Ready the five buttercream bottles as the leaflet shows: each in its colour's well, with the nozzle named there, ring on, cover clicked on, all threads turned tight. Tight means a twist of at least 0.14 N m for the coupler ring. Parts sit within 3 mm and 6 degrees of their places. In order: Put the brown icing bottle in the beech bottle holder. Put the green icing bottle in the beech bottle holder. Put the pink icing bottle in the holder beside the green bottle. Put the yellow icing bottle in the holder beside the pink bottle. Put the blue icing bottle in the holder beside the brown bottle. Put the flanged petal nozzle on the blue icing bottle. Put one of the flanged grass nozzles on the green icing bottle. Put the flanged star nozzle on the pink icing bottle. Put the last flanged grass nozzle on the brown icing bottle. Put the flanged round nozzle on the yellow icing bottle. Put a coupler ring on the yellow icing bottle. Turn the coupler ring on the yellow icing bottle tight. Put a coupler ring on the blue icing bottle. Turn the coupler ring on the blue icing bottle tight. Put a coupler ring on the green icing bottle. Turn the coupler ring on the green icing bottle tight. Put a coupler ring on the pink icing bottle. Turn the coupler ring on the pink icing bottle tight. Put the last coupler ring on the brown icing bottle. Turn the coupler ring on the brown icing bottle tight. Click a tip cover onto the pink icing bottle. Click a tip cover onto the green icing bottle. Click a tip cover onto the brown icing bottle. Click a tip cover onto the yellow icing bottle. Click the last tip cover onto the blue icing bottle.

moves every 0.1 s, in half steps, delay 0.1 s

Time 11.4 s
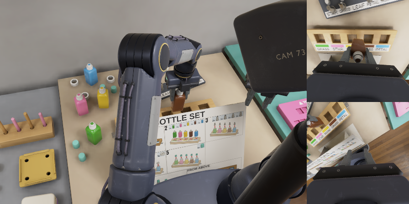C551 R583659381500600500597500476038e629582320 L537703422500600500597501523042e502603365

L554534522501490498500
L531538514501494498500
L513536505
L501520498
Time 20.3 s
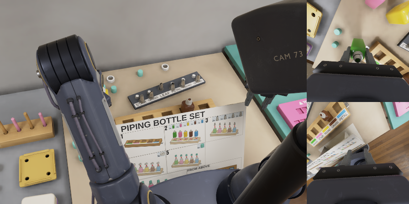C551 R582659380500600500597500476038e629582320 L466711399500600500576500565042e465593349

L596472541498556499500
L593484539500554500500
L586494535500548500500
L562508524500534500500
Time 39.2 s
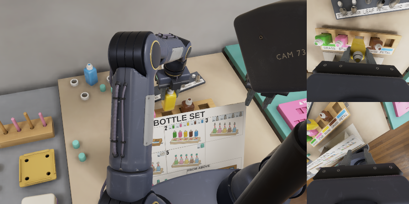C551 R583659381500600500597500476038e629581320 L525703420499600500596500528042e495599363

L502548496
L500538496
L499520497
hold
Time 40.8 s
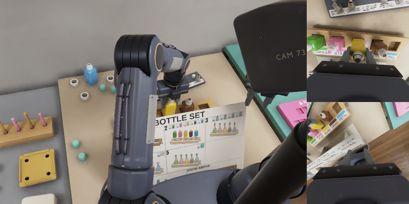C551 R582659381500600500597500476038e629582320 L526715419500600500596500528042e497605368

L498542499500500500500
L498526499
hold
hold
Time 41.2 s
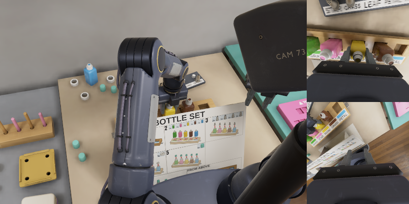C551 R583659381500600500597500476038e629581320 L526721419500600500596500528042e498608370

L498500499500500500514
hold
hold
hold
hold
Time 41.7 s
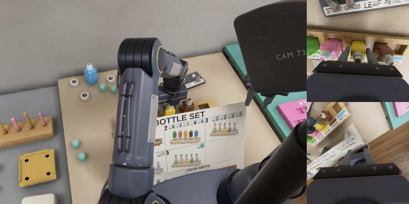C551 R582659381500600500597500476038e629581320 L525721420500600500596500528056e498608370

L500498496
hold
hold
hold
L499468497500500500507
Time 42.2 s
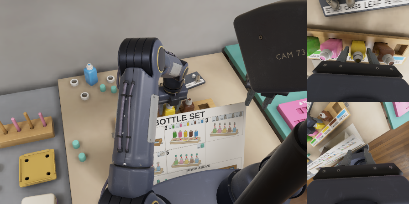C551 R583659381500600500597500476038e629582320 L525721419500600500596500528056e498608370

L498438499e484470480
R499498497 L494418503503498499500e478462472
L479420509504496502500
L454442527508490502500
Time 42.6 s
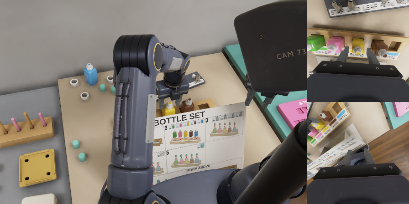C551 R583659381500600500597500476038e629581320 L525709420500600501596500529063e494601365

L424468548512486504500
L404486560515482506500
L398490563517480507500
L396494562519480508500
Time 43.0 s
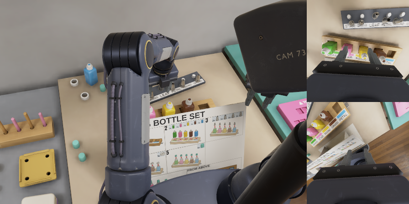C551 R583659381500600500597500476038e629581321 L509702430496600509592500539063e489600364

L396496562519480508500
L395496564518480509500
L394496566517478511500
L398496563517480511500
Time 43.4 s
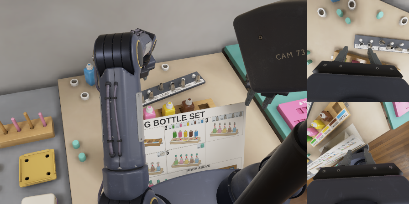C551 R582659381500600500597500476038e629581320 L485702445487597521584500553063e484604366

L396496562517480511500
L396496562517480511500
L396496562517480511500
L399496561514480512500
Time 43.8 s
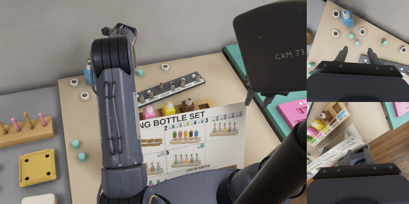C551 R582659381500600500597500476038e629582320 L463701459476593529576500565063e481612371

L402498556514482512500
L411502552512482511500
L422508544512484511500
L447524531
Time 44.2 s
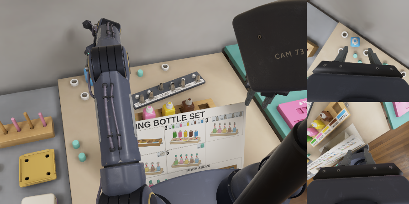C551 R582659381500600500597500476038e629582320 L446701469466589532568500573063e477625378

L473534513504496505500
L492526502
hold
hold
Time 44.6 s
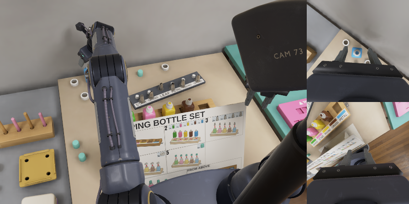C551 R582659381500600500597500476038e629582320 L441707472462587533565500576063e477630379

hold
hold
L503518495
L503540490
L502558492
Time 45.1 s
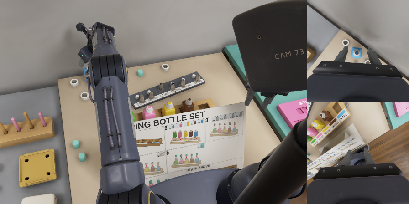C551 R582659381500600500597500476038e629582320 L441709471462587533566500575063e477631380

L500560496
L499554497
L499540497
L499522497
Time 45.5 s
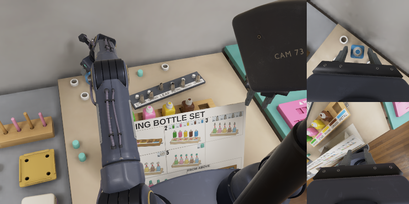C551 R582659381500600500597500476038e629582320 L441721471462587533566500576063e477638382

hold
hold
L501498498500502500460
L501498498500502500460
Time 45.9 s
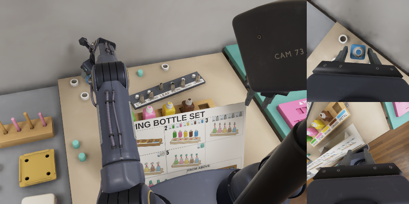C551 R582659381500600500597500476038e629582320 L441723471462587533566500575063e477639382

L501498498500500500460
L499498497500500500460
L501498498500500500460
L499498497500500500490
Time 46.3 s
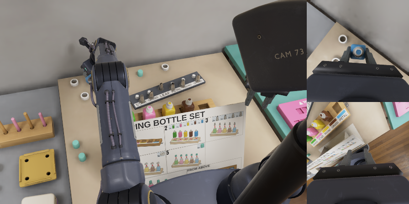C551 R582659381500600500597500476038e629582320 L441723471462587533566500575042e477639382

L499498497500500500490
L499498497500500500490
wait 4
L509472496500504500500
L520446493500510500500
L549432485502524501500
